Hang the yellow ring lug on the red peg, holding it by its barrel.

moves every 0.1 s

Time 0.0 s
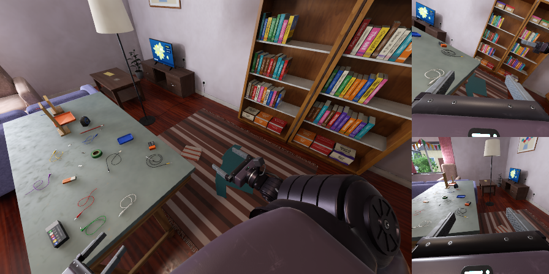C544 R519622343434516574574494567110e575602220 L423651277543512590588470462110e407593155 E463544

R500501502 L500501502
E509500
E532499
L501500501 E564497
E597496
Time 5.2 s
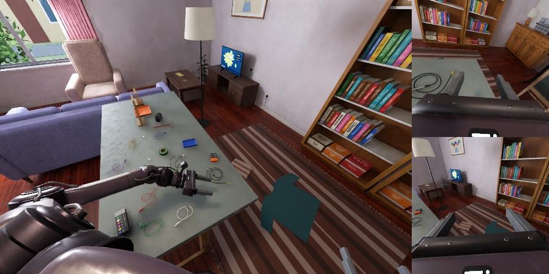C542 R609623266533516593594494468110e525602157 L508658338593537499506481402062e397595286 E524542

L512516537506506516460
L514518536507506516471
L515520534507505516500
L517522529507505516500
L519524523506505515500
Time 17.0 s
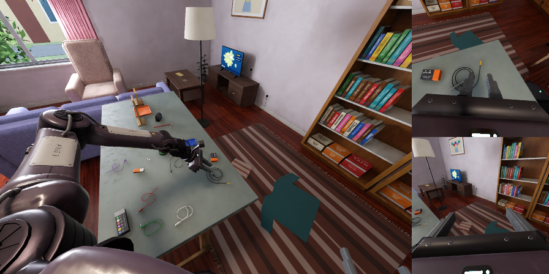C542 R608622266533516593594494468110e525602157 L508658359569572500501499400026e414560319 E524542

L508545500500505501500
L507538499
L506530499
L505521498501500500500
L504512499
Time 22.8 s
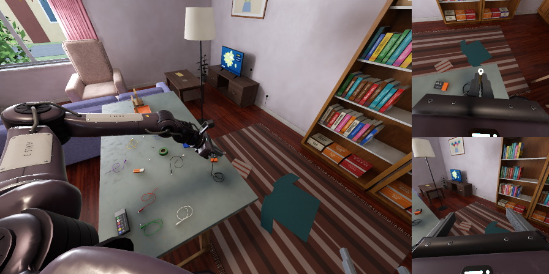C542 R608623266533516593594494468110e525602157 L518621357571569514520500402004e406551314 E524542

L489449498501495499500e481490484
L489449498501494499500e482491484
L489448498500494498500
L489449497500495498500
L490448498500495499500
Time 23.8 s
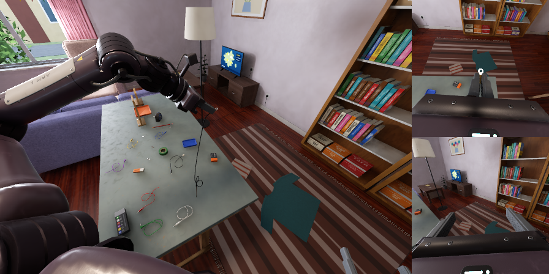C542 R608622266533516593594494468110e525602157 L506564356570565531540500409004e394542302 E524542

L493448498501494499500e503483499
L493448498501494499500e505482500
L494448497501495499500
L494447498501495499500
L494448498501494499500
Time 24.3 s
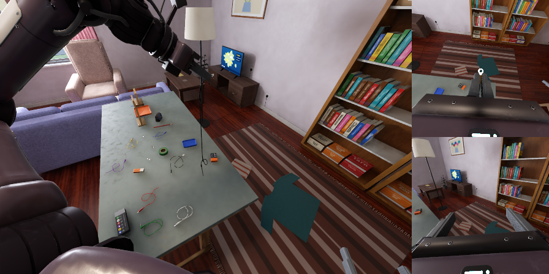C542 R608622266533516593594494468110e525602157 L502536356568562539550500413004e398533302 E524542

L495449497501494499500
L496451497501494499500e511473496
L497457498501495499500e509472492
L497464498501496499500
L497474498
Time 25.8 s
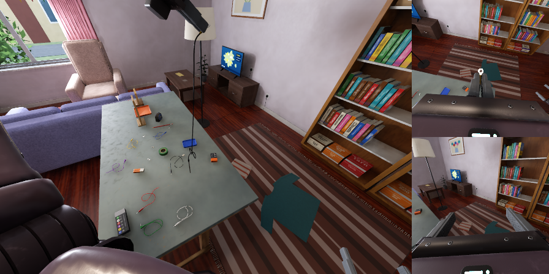C542 R608623266533516593594494468110e525602157 L500510355564561547559500419004e405517300 E524542

hold
hold
L500499498
hold
hold
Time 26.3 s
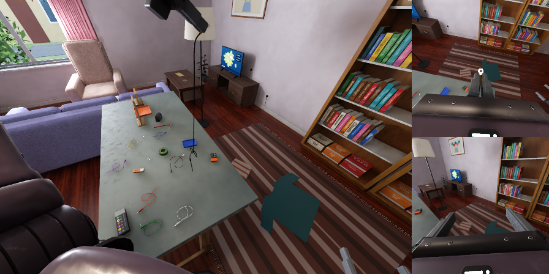C542 R608623266533516593594494468110e525602157 L499510355564561547559500419004e405517300 E524542

hold
hold
hold
hold
hold
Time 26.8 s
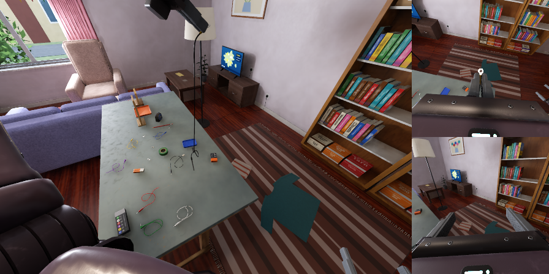C542 R608623266533516593594494468110e525602157 L499510355564561547559500419004e405517300 E524542

hold
hold
hold
hold
hold
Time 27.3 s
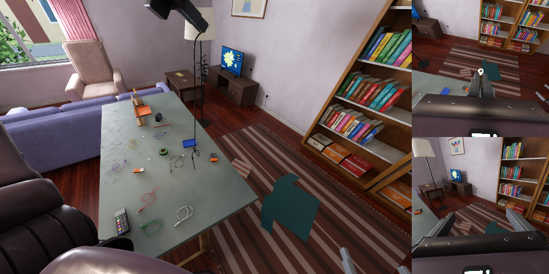C542 R608623266533516593594494468110e525602157 L499510355564561547559500419004e405517300 E524542

hold
hold
hold
hold
hold
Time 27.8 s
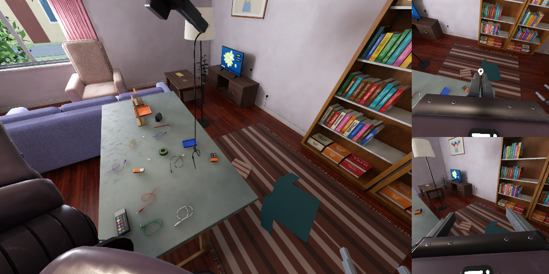C542 R608623266533516593594494468110e525602157 L499510355564561547559500419004e405517300 E524542

hold
hold
hold
hold
hold
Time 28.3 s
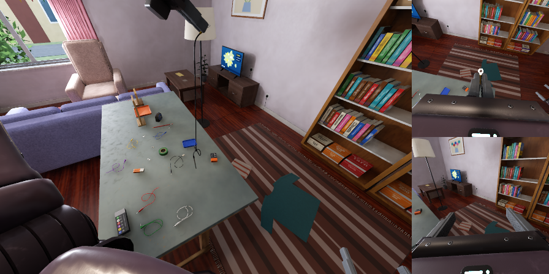C542 R608623266533516593594494468110e525602157 L499510355564561547559500419004e405517300 E524542

hold
hold
hold
hold
hold
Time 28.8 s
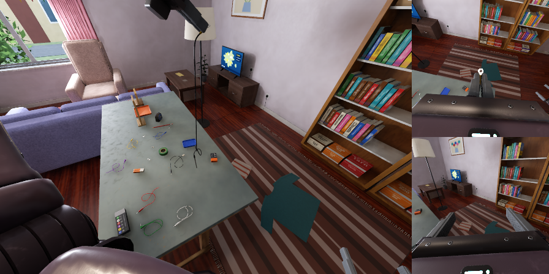C542 R608623266533516593594494468110e525602157 L499510355564561547559500419004e405517300 E524542

hold
hold
hold
hold
hold
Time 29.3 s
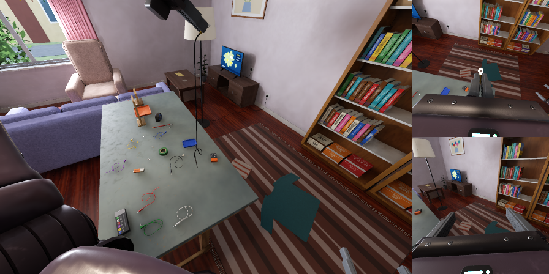C542 R608623266533516593594494468110e525602157 L499510355564561547559500419004e405517300 E524542

hold
hold
hold
hold
hold
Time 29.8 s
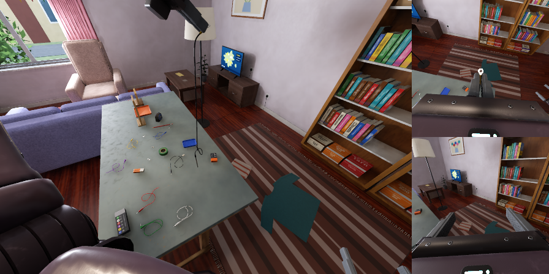C542 R608623266533516593594494468110e525602157 L499510355564561547559500419004e405517300 E524542

hold
hold
hold
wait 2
B497503498
B491507495
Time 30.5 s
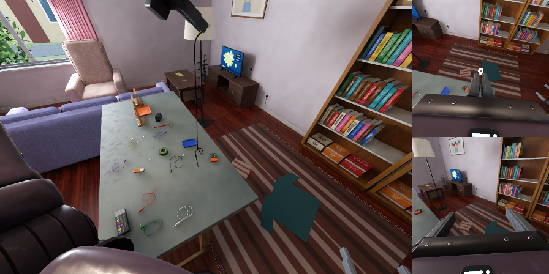C542 R608623266533516593594494468110e524602157 L499510355564561546559500419004e405517300 E524542

B484513492
L495498496501500499500 B479518490
B474523487
B469527484
L498500500 B464531481
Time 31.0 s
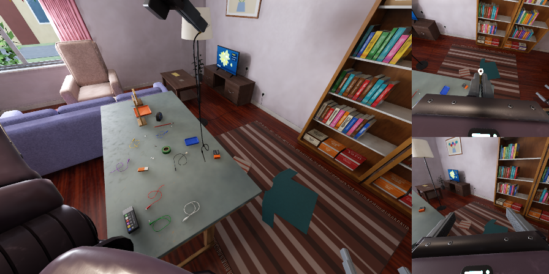C542 R608623266533516593594494468110e524601157 L499510355565560547559500419004e404517300 E524542

B460534479
B456537478
B453540476
B451543474
B449545474
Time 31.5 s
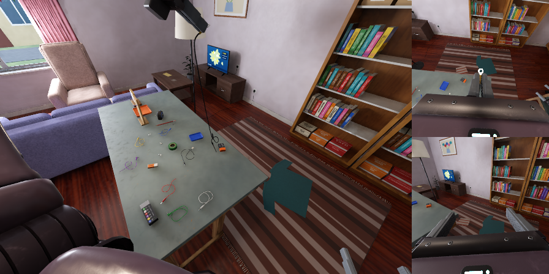C542 R608623266533516593594494468110e524602158 L499510355565560547559500419004e404517300 E524542

B447546473
B447546472
B447546472
B448546473
B449545474
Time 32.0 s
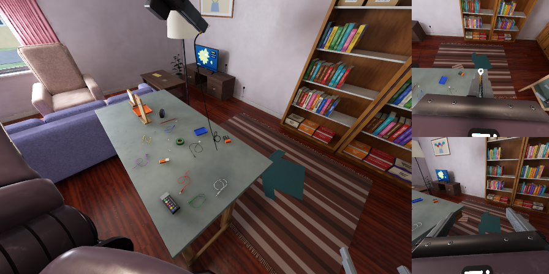C542 R608623266533516593594494468110e525602158 L499510355565560547559500419004e405517300 E524542

B451543475
B453541476
B456538477
B460535479
B464531481
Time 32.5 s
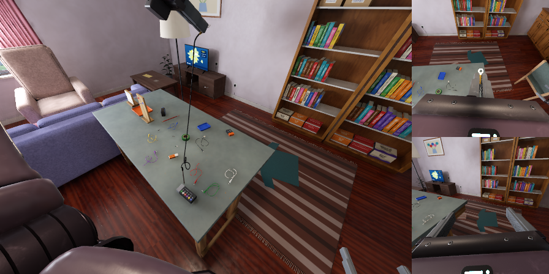C542 R609622266533515593594494468110e526602158 L499510356565560547559500419004e406517301 E524542

B469527484
B474522486
B479518489
B484513492
B490508495
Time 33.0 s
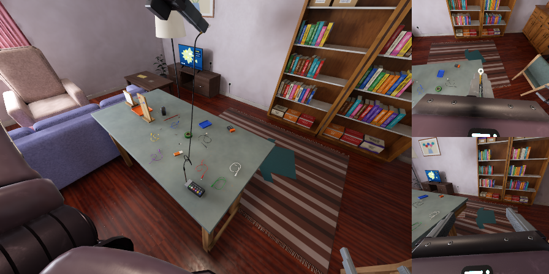C542 R609622266533515593594494468110e526602158 L500510355565560547559500419004e406517300 E524542

hold
B500504500
B502510499
B504518498
B505526497
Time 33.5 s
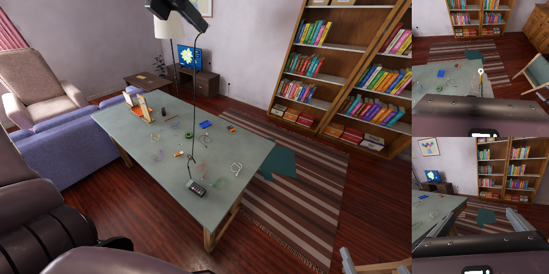C542 R608623266533516593594494468110e523602158 L499510356564561547559500419004e403517301 E524542

B505533496
B506539495
B508544494
B509549494
B509553493
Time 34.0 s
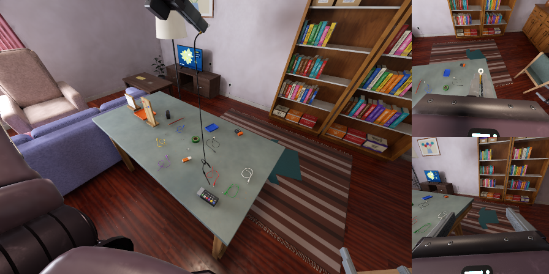C542 R608623266533516593594494468110e525602158 L499510355565560547559500419004e405517300 E524542

B510557493
B510559493
B511561493
B511561492
B511561492
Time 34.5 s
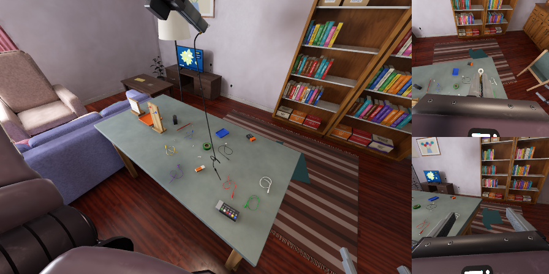C542 R609623266533516593594494468110e525602158 L499510355565560547559500419004e405517300 E524542

B510560493
B510558493
B509554493
B509550493
B508546494
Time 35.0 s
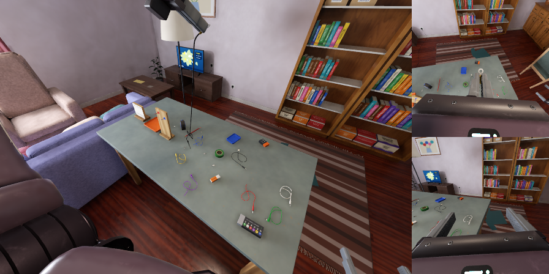C542 R609622266533516593594494468110e526602157 L499510355565560547559500419004e406517300 E524542

B507541495
B506534496
B505528497
B503521498
B502513498
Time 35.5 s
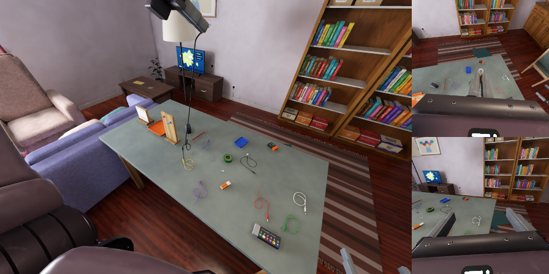C542 R609623265533516593594494468110e526602157 L500510355565560547559500419004e406517299 E524542

B501506499
hold
B500501500
B501502500
B501503499
